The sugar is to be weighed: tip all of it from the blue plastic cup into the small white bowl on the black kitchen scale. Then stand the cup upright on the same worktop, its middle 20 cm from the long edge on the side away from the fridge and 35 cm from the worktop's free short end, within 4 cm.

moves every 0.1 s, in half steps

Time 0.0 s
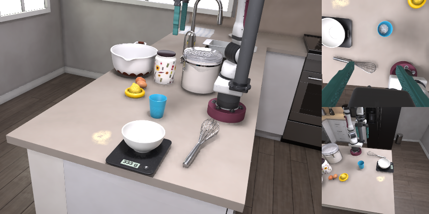C526 R521562534500600500533500594080

hold
R498506500502504502500
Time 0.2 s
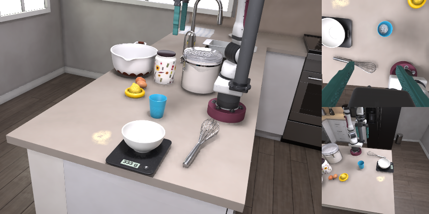C526 R521562534500600500533500594080

R496518499505508505500
R490530498509514508500
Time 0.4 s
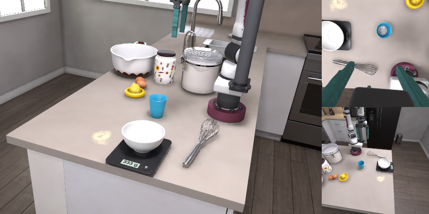C526 R521564534499600502536499593080

R485542495512518513500
R481552492513522515500
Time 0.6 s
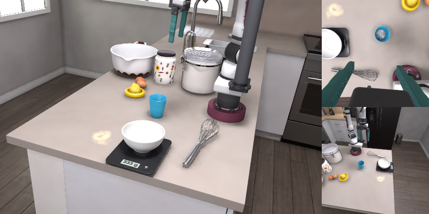C526 R518570533493599508544496590080

R478560489513524515500
R476566489513524515500
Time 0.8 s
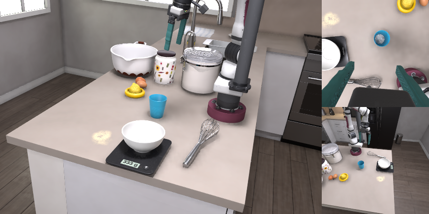C526 R516577532489598514552493585080

R478568489515524515500
R482570488515526515500
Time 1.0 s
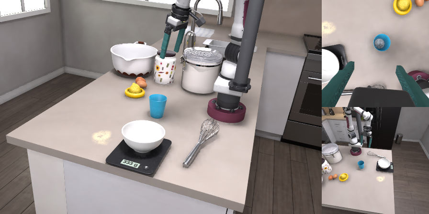C526 R514585531485596522561492579080

R486572489513526517500
R489574494513524517500
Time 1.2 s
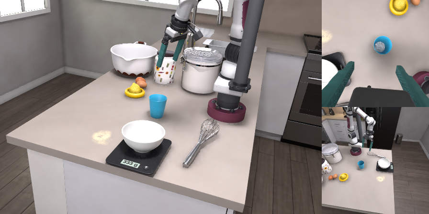C526 R512593530481594528569492572080

R492574498513524515500
R498576502515524515500
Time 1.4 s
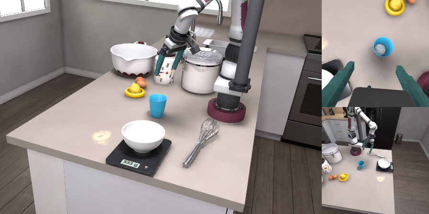C526 R512599530480592534574492567080

R501578506515524515500
R502580511513524517500
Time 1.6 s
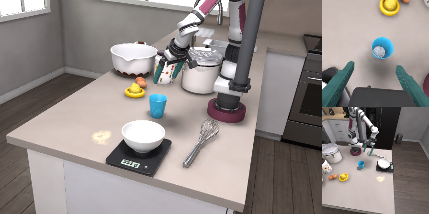C526 R512610531477587543582493557080

R505582515513526517500
R506580522513526515500
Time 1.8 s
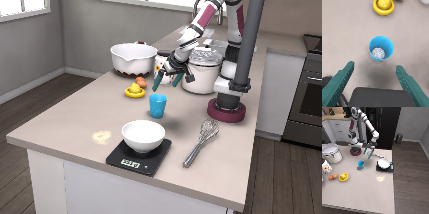C526 R512619533477583550587495548080

R503572525513522515500
R501562523512518513500
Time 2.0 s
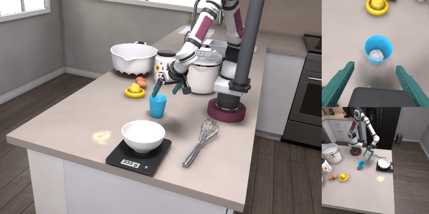C526 R512626535476579557591498541080

R498548518508516510500
R498530512503510505500
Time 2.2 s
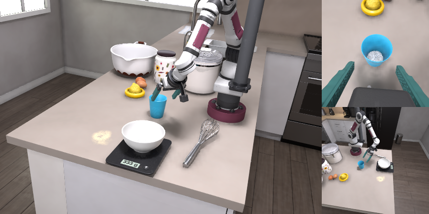C526 R512631537477577560593500536080

R499512506
R500502502500500500500
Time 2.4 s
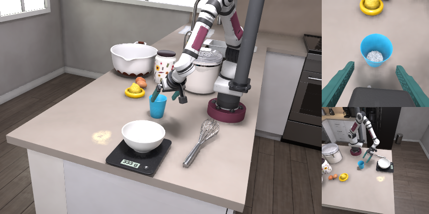C526 R512632538477577560593500536080

hold
hold
R498510510
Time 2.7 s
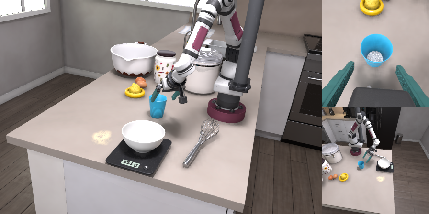C526 R512632538477577560593500536080

R493530523
R486552540
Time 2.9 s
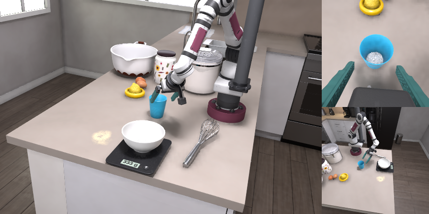C526 R511634539477577560593500536080

R480568555
R480568555
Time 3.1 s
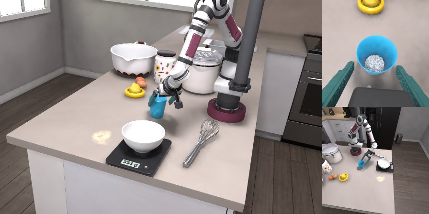C526 R509642546478576560594499535080

R484558546
R489542532
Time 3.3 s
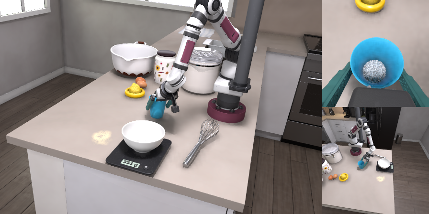C526 R507649551478577560594499535080

R492528521
R496514511
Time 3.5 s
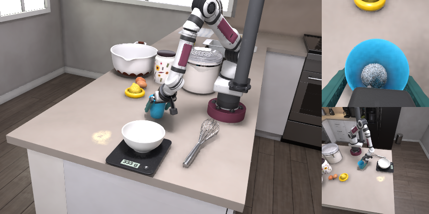C526 R506652554478577560594499535080

hold
R500500500
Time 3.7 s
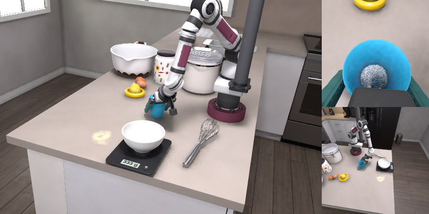C526 R506653554477577560593500536080

R500500500500500502460
R500500500500500500460
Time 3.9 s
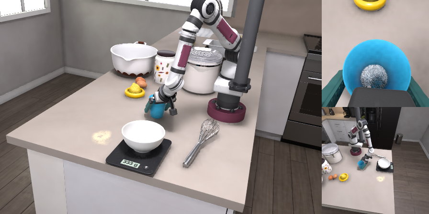C526 R506653554477577560593500536080

R500500500500500500460
hold
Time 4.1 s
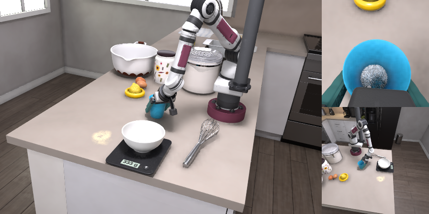C526 R506653554477577560593500536069

R500500500500500500460
R500500500500500500490
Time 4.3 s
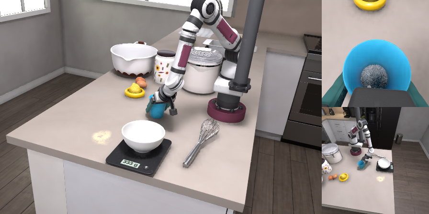C526 R506653554477577560593500536068

R500500500500500500490
R500500500500500500490
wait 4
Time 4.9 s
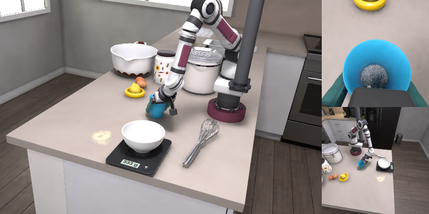C526 R506653554477577560593500536068

R500482500
R498460498
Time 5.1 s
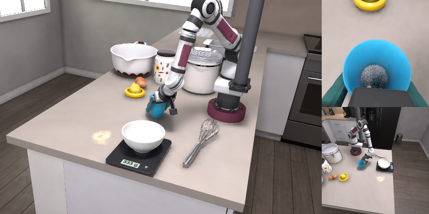C526 R506652554477577560593500536068

R500440490
R500424480
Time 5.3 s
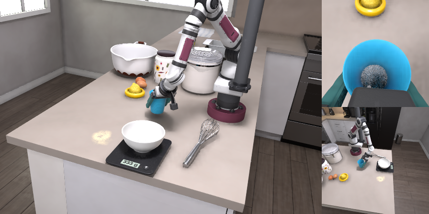C526 R506645553477577559593500536068

R498416461502498500500
R496418440
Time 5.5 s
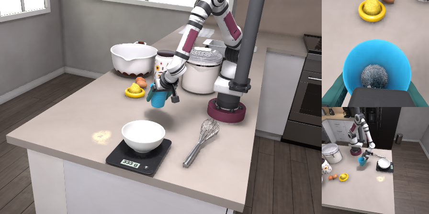C526 R506636549476577559593501537068

R496428423502498498500
R496442411500498498500
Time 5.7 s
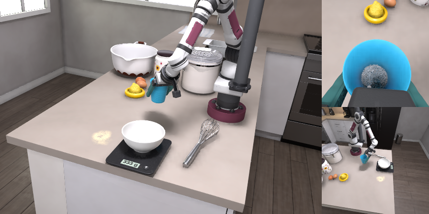C526 R506628541476577560593500537068

R496454403500496500500
R495464397
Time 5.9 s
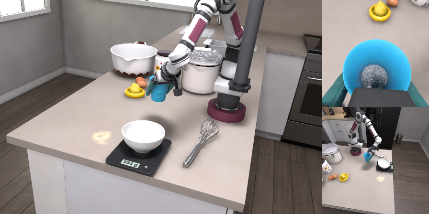C526 R505623533476577559593500538068

R496476393494498499500
R496484391485498495500
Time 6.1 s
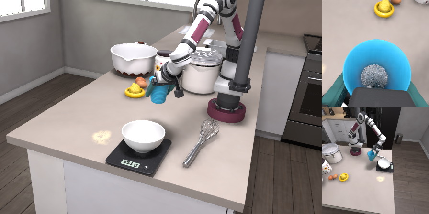C526 R505620522475577559592500539068

R496492391475496491500
R497498389468496487500
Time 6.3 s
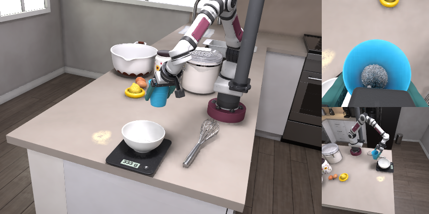C526 R505618507478583552592500540068

R496504391464496486500
R498510391462496486500
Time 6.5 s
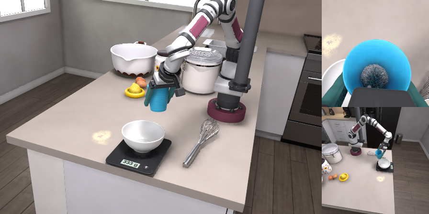C526 R505618496482589541591500541068

R499514396462498484500
R499518398462498484500
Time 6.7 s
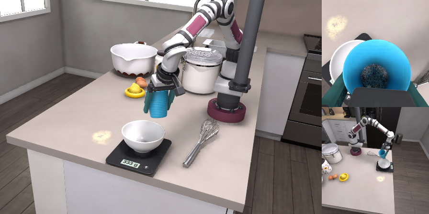C526 R505619487486594532591500541068

R498524403462496486500
R498528412462496486500
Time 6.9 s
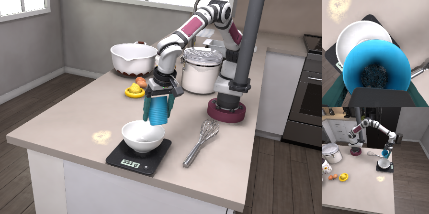C526 R506622474493598517591499542068

R499530426464498486500
R500532443470500488500
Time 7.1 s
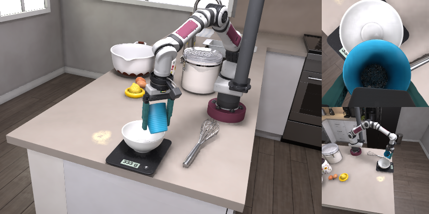C526 R506625468497600507590499543068

R501534457477500491500
R498534471483500494500
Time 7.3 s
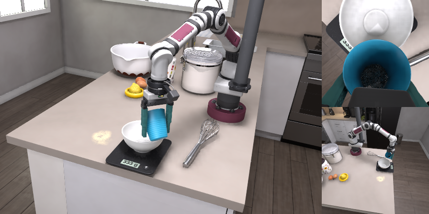C526 R506629461502600496590499543068

R499524485
hold
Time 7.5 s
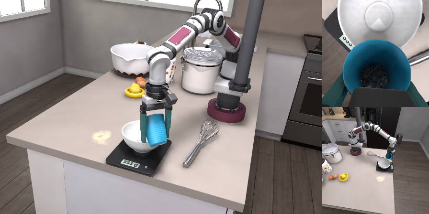C526 R506632460504600493590500543068

hold
hold
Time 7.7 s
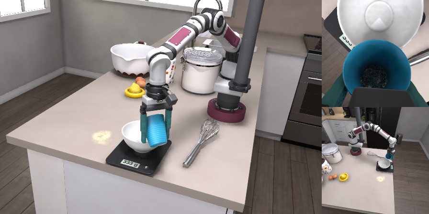C526 R506632460504600492590500543068

hold
hold
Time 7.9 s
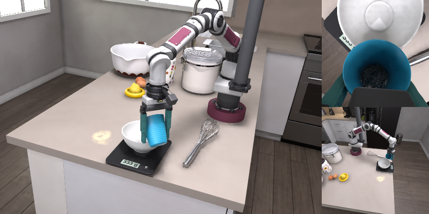C526 R506632460504600492590500543068

R501500496491500496500
R501500494481500492500
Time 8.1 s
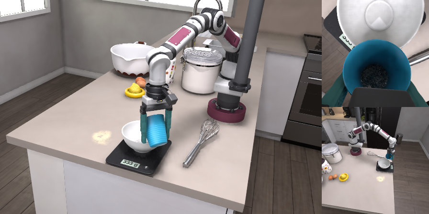C526 R506632459505599490590500543068

R503498495474500488500
R503496495468498485500
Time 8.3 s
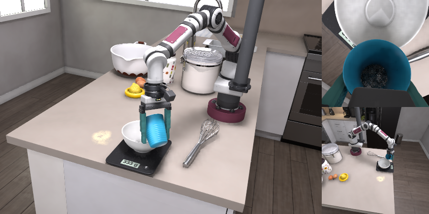C526 R506632459509598480590500543068

R501494494466500485500
R501494494467500483500
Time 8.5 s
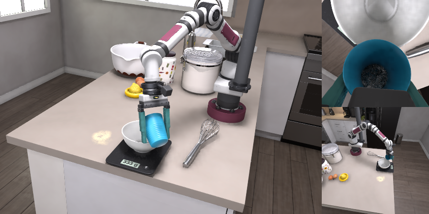C526 R507631458515594468590501543068

R503492496467500483500
R502490498466500485500
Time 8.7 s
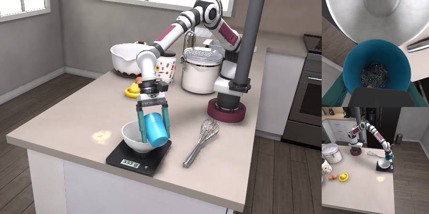C526 R507631457521588457590500543068

R500486500464500484500
R500486502465500482500
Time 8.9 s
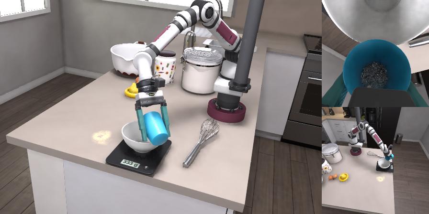C526 R507629457526580446590500543068

R499486504467500483500
R499486504468498485500
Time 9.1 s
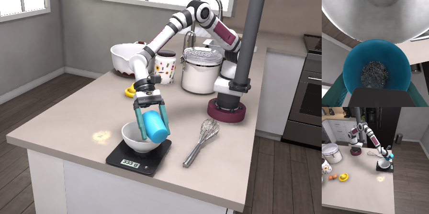C526 R507628458529573439590500543068

R499486504470498486500
R497484504472500488500
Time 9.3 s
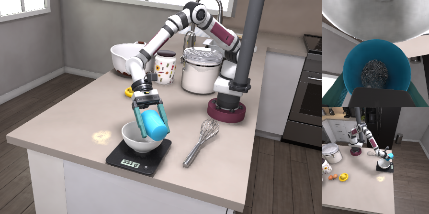C526 R507626458535562429590500544068

R497484505474500488500
R497486505476500489500
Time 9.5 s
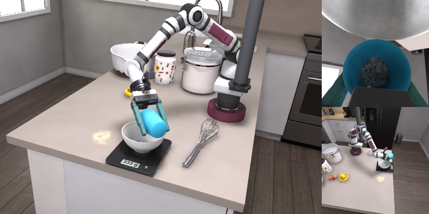C526 R506624459537553424590500544068

R497488505478500489500
R496488507478500489500
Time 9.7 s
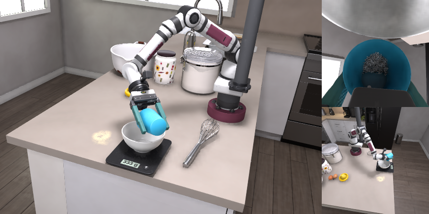C526 R506623459539545419590500543068

R496488507478500489500
R496488507478500489500
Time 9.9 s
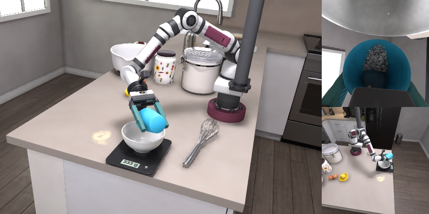C526 R506621460540536416590500543068

R496488507478500489500
R496488509477500491500
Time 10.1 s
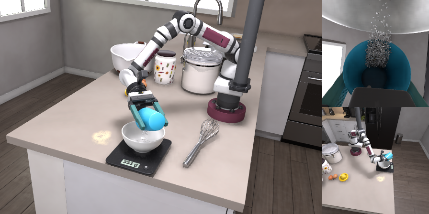C526 R505620461541530414590500543068

R496490509478500489500
R496492509480498490500
